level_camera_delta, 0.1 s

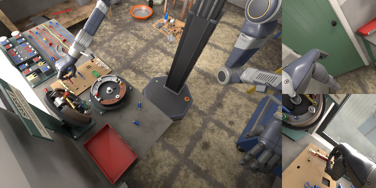R -389 603 416, -26 93 -27, -65 -37 -67, 0, tips 17 36 106, 19 55 108, 6 45 63, -10 43 57, -22 42 52. L 367 475 52, -17 96 -24, 56 29 77, 96, tips 15 12 123, 21 -106 124, 4 -106 125, -13 -107 122, -28 -104 102. Base. Camera 640, 2 88 48, 100 -2 0

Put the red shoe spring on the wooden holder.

R500516500500500500501t500503499i500496498m500500500r500500499l500500500 L500500500
